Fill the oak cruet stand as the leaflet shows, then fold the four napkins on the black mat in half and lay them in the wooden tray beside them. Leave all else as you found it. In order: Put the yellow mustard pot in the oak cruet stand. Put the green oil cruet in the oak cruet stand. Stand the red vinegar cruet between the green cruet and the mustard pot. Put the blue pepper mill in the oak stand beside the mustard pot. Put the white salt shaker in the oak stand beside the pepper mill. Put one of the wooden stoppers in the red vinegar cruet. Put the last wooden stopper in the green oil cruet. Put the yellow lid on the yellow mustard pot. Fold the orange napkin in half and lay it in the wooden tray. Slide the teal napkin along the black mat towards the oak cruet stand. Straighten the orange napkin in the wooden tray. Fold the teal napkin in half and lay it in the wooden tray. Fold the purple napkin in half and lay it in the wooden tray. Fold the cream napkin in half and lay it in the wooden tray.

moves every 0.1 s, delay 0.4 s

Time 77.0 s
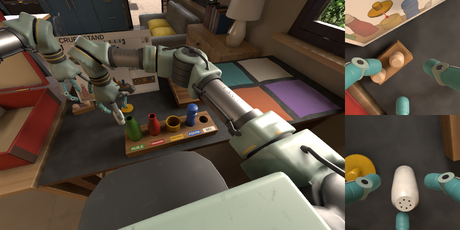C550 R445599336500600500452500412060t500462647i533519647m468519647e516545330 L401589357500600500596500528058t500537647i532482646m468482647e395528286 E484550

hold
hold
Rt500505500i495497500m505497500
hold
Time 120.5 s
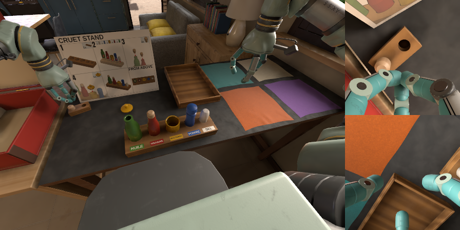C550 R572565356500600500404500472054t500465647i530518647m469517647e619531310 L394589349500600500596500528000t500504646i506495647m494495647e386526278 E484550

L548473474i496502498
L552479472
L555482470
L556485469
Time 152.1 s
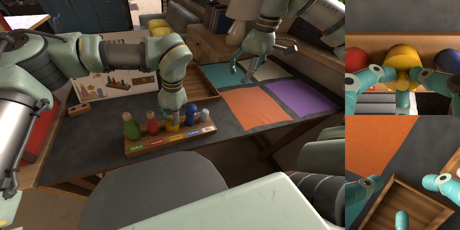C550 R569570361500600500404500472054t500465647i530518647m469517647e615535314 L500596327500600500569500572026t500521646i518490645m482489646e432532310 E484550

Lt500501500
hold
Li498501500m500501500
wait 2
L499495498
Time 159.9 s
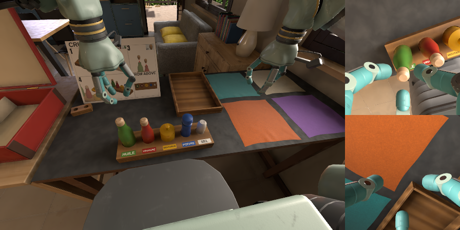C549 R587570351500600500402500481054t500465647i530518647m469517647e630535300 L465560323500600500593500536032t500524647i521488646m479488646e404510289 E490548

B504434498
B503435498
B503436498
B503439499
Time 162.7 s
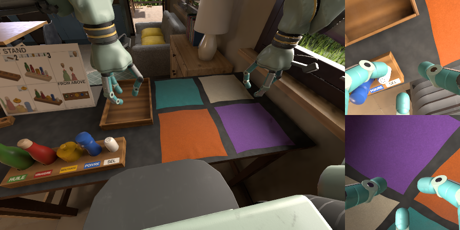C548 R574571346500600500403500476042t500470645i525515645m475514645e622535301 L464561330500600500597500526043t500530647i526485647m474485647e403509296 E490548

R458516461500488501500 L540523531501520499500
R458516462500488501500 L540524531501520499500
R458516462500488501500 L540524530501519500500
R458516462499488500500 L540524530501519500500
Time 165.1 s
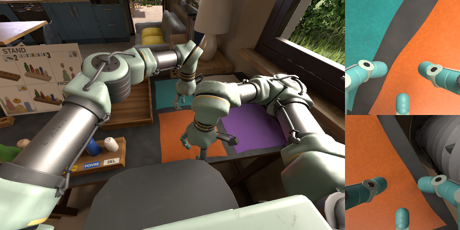C548 R520605305500600500421500439043t500470646i526515646m474515646e583560331 L513605363500600500593500462044t500530647i526485647m474485647e461539315 E490548

R499500499 L499500499
R499502500 L499502499
R499506500 L499506498
R500509500 L499510498
R500512499 L499512498
R499514499 L499513498
R499513499 L499513498
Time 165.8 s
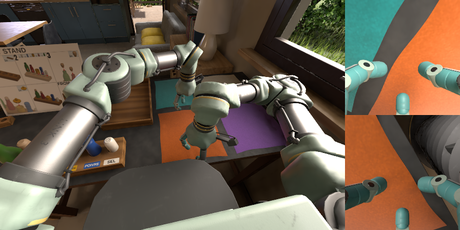C548 R520606305500600500421500439043t500470646i526515646m474515646e583561331 L513606363500600500593500462044t500530647i526485647m474485647e462540315 E490548

R499512499 L499512498
R500509498 L499509498
R500506498 L499506498
R499504498 L499504498
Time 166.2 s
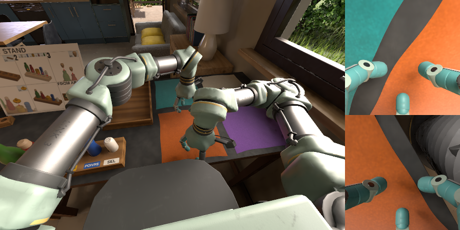C548 R520611305500600500421500439043t500470646i526515646m474515646e584564330 L513611363500600500593500462044t500530647i526485647m474485647e461543315 E490548

R499503499 L499503499
R499502499
hold
hold
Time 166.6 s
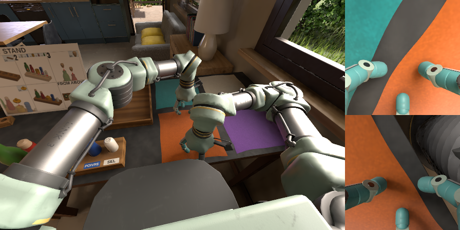C548 R521614305500600500421500439043t500470646i526515646m474515646e584566329 L513614363500600500593500462044t500530647i526485647m474485647e461544315 E490548

Rt500504500i497498500m503499500 L499501498t500496500i496502500m503501500
Ri496498500m504498500 Lt500495500m504502500
R500501500t500505500 L499501497i496502500
Rt500505500i496498500 L499501497t500494500i496502500m504503500
R500501500t500505500i496498500m504497500 L499501497t500494500i496502500m504503500
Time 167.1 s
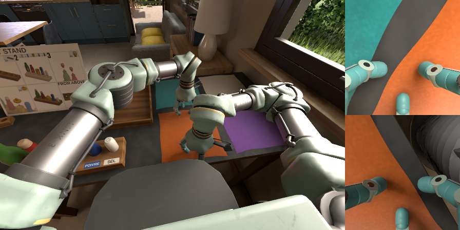C548 R520614305500600500421500439043t500470646i526515646m475515646e584566329 L513614363500600500593500462044t500530647i526485647m474485646e462545316 E490548

R500501500t500503500i496498500m500499500 L500501497t500494500i496502500m504503500
R499501500t500500499i496498500 L499501497t500499499i496503500m504503500
R499501500t500499500i496498500 L498501496i496503500m504503500
R498501501t500499500i496498500 Li496503500m505503500
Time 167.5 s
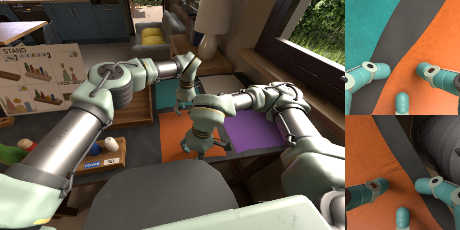C548 R521614306500600500421500439037t500473647i521512646m476514647e585566329 L513614363500600500593500462036t500526647i521488647m476486647e461545316 E490548

Ri496498500 L499501496i495502500m504503500
R499501502i496497500 Li495502500m504503500
R499501502i496497500 L500501497i495502500m504504500
R499501503i495497500 L500501497i495503500m500501500
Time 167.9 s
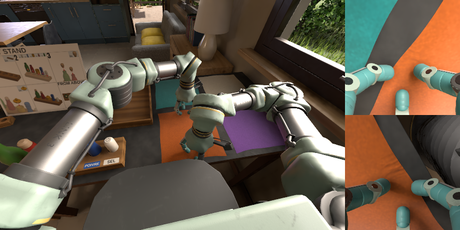C548 R520614306500600500421500439032t500474646i517510647m477514646e585566329 L513614362500600500593500462028t500524646i517491647m481488647e460544316 E490548

R499501503501500500500 L501501497i495503500
R499501503i494496499 L501501497i495503500
R499502503t500505498i492495496m506497498 L501501496i495504499m499501500
Rt500513495i481489489m516491493 Li494505499
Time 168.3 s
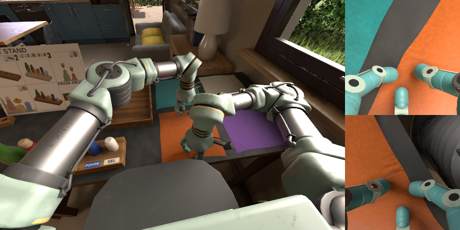C548 R521614306500600499421500439031t500474647i515509647m477514646e585566330 L513614362499600500593500462023t500525646i512493647m484489647e460544316 E490548

R499502502t500520491i473484481m525486487 Li494505499
Rt500519491i478487483m523487486 Li494505499
Rt500512494i485492489m517491490 Li494505499
Rt500510496i485494490 Lt500497499i493505496m505503498
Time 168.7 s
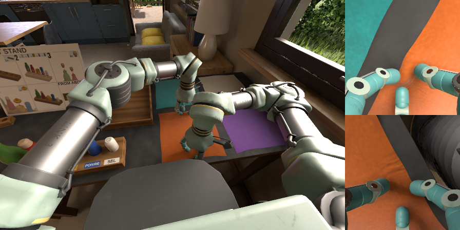C548 R520614307500600500421500439025t500476646i512507647m479512646e585566330 L513614362500600501593501462021t500525646i508494648m483490647e460544316 E490548

Lt500488496i484510488m515509492
Ri484493489 Lt500481492i476515480m524514485
Rt500511495i483493489m518492490 Lt500481491i477514480m523514484
Rt500511494
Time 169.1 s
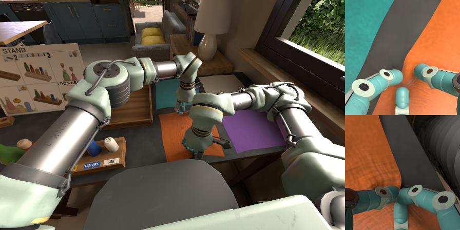C548 R520614307500600500421500439002t500488641i502499640m488505641e585566329 L513614361500600501593500462017t500524646i504496648m483490647e460544316 E490548

Rt500512494i483492488 Lm519512487
Ri482492487m519491488 Lt500484492
Li483509485
Rt500513493 Lt500489495i498502500m510510492
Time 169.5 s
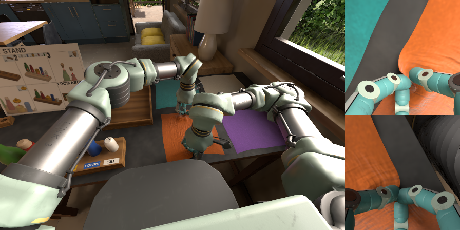C548 R520614307500600500421500439002t500489643i502499641m488505642e585565329 L513614361500600500593500462005t500518644i497502643m491494643e460544316 E490548

Lt500490495
Lt500489495i501499504m507510494
Rm520491488 Lt500486494i500499501m508511494
Lt500486494m508512495
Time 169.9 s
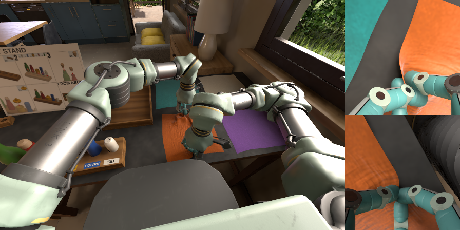C548 R520614307500600500421500439002t500489643i502499641m488505643e585565329 L513614361500600500593500462011t500510641i479513627m504496638e460544316 E490548

Lt500486494m507512495
hold
Lt500486494i500497502m506512495
Lm505512495
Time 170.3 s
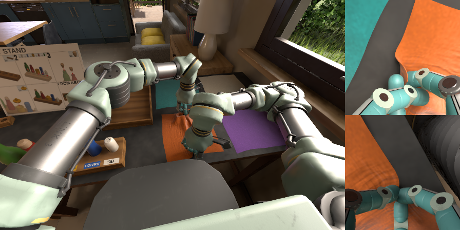C548 R520614307500600500421500439002t500489643i502499641m488505643e585565329 L513614361500600500593500462012t500506641i479514629m511498634e460544316 E490548

hold
Lt500489493m504513493
Lt500489493m504513493
hold
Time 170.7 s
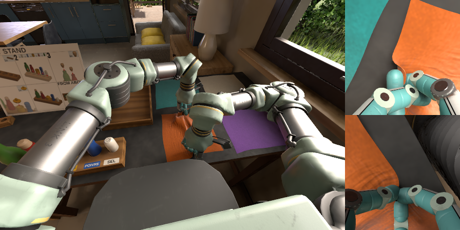C548 R520614307500600500421500439002t500489643i502499642m488505643e585565329 L513614361500600500593500462013t500500641i479516628m517500635e460544316 E490548

Lm504513493
hold
Lt500489492
Rt500512494i483493488m518492489 Lt500491494i502496504m505508494
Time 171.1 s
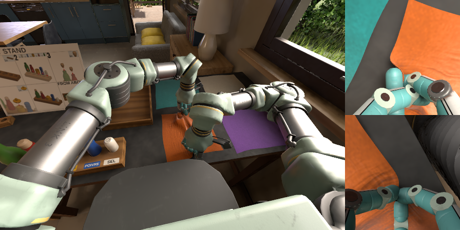C548 R520614307500600500421500439002t500489643i502499642m488505643e585565329 L513614361500600500593500462014t500499642i479516628m517500635e460544316 E490548

Rt500502498i496500497m508497496 L499498499t500501499i517487512m492500503
Rt500488502i515511504m494506502 Lt500521504i535477518m471488510
Rt500482503i524516505m486510504 Lt500530504i545471518m464488510
Rt500483503i526517505m484510504 Lt500530503m459488508
R499498499t500488502i516510502m489507502 Lt500522501i532481510m466493503
Rt500491502i508505501m492505502 Lt500531503i495502500m500507500
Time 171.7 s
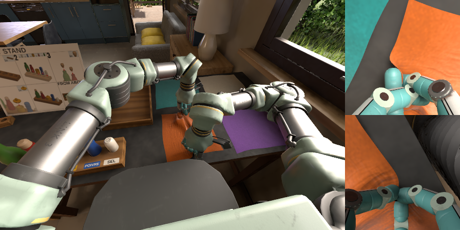C548 R520614307500600500421500439004t500486643i503500641m488506643e585565329 L513614361500600500593500462009t500504643i484512630m513495638e460544316 E490548

Ri504503501m494504502 Lt500531503i476513491m524515492
Ri502501500m495503501 Lt500516503i466520482m538521483
Ri499500500m495503501 Lt500503501i473516483m531517483
Rt500501500i497498499m501500500 L501501498t500492498i479511488m523512487
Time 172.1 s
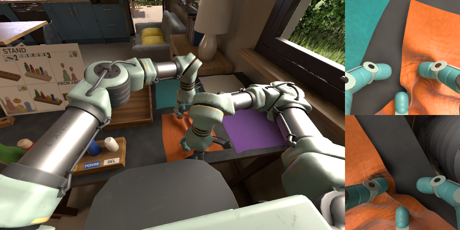C548 R520614307500600500421500439042t500470646i526515646m476514646e585565329 L513614361500600500593500462044t500534646i522487646m473485646e460544316 E490548

R500498499t500506499i492495498m508496498 L500500499t500490497i477507489m524508488
R500497498t500511496i487492495m514492495 L499498500t500485498i517485508m483486507
R499496497t500512496i488493495m514492494 L498496500t500481498i519483505m483482504
R499495497t500496501i505503502m494503502 L498494500t500483499m483483503
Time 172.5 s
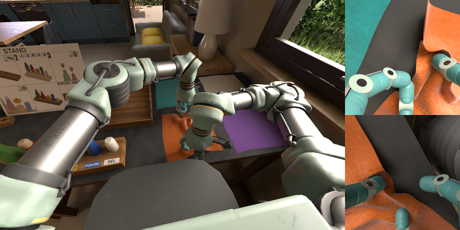C548 R521614307500600500421500439045t500469647i527516646m474515646e585565329 L514614361500600500593499462025t500546649i504506640m494504641e460544316 E490548

R499495497t500492503 L498494500t500495500i515487501m487489501
R499495498 L499494500t500503501
R499495498 L499495500
R499494498 L499495500
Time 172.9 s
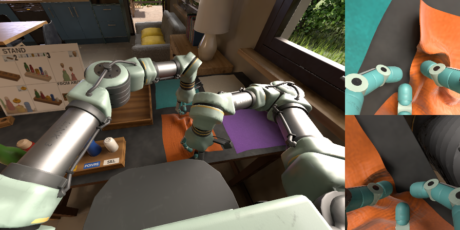C548 R520613307500600500421500439022t500479644i516509642m486508642e585565329 L513613361500600500593500462029t500527646i518493646m481491646e460544316 E490548

R499494498 L499494500
R500494498 L499494500
R500495497 L499494500
R500495497 L499495500
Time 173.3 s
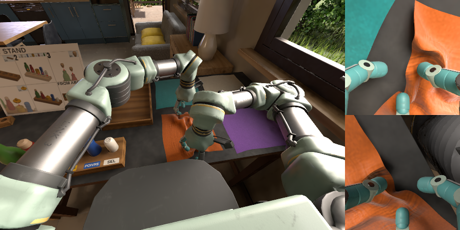C548 R520612306500600500421500439043t500470646i525515646m475515647e584564330 L513612362500600500593500462043t500529647i526485646m474485646e460543316 E490548

R499495497 L499495500
R499495498 L499495500
R499495498 L499494500
R500495498 L499494500
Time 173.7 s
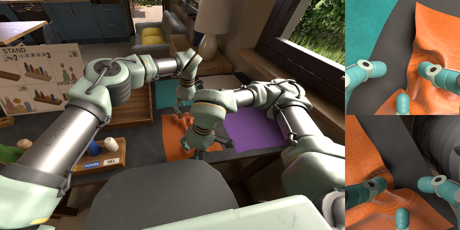C548 R521611306500600500421500439043t500470647i526515646m474515647e584563330 L513611362500600500593500462044t500530647i526485646m474485647e461542315 E490548

R500495497 L499495500
R499495498 L499495500
R499496498
hold
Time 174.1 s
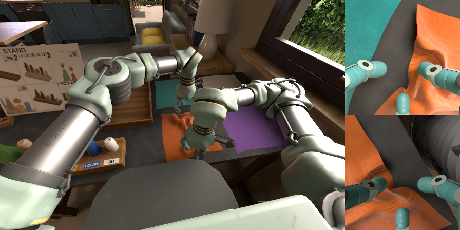C548 R521609306500600500421500439043t500470647i526515646m474515647e584563330 L513609363500600500593500462044t500530647i526485646m474485647e461541315 E490548

L498498499
R499498499
hold
hold
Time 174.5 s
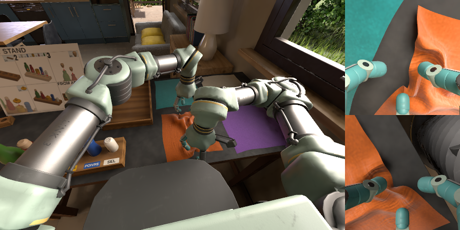C548 R521608305500600500421500439043t500470647i526515646m474515647e584562330 L513608363500600500593500462044t500530647i526485646m474485647e462541315 E490548

hold
R500499500 L499499496
R501499502500499500500 L500499494
R502500506500498500500 L500499490500499500500
R503501509 L500500487500498500500
R503502510500498500500 L500501485500497500500
R502504510500498500500 L500503486
R501506507500498500500 L500506489500498500500
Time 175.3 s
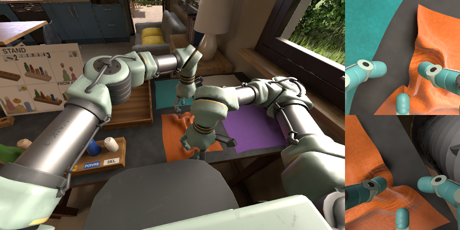C548 R521608306500600500421500438043t500470647i526515646m474515647e585562330 L513608363500600500593500462044t500530647i526485646m474485647e461541315 E490548

R500509504 L500509492
R500509501 L499510495
R500508500 L499509498
R500506499 L498507499
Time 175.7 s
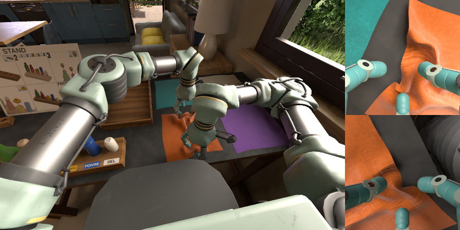C548 R522610309500600500423500437043t500470647i526515646m474515647e588562329 L513609359500600500594500465044t500530647i526485646m474485647e458540316 E490548

R499505499 L499505499m501499500
R499503499 L499503499
hold
hold
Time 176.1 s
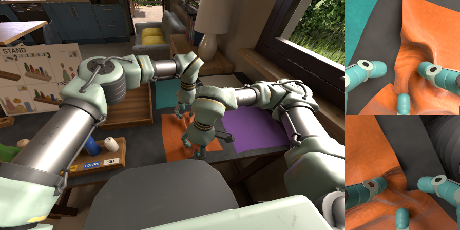C548 R522613310500600500423500436043t500470647i526515646m474515647e588564328 L513613357500600500594500466044t500530647i526485646m473486646e457542316 E490548

hold
hold
Rm499501500
R500500499
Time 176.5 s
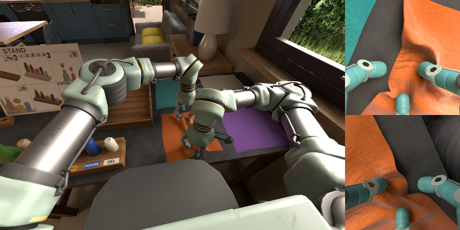C548 R522614310500600500423500436043t500470647i526515646m474514646e588564328 L513614358500600500594500465044t500530647i526485646m474485646e457543316 E490548

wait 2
Rt500508500i493496500m507496500 Lt500491499i493504500m507504500
Rt500512500i490494500m510494500 Lt500487499i490505500m510506500
Rt500512500i490494500 Lt500487500i490505500m510506500
Rt500502499i496498500m504497500 Lt500498500i495503500m502501499
Rt500510496i489494495m510494495 Lt500493497i490506496m513507495
Rt500518491i480489488m520489488 Lt500485492i480512489m522513488
Rt500524489i475485483m525486484 Lt500479489i475514483m528516483
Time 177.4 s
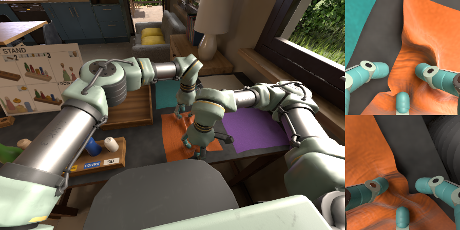C548 R522614311500600500423500436030t500476647i519511647m480512647e589564328 L513614358500600500594500466030t500520646i520488646m478487647e458543316 E490548

Rt500516492i482490487m518490488 Li482511487m519511487
Rm516492490 Lt500487493i486509490m515509490
Ri483492489
Rt500511494m517491489
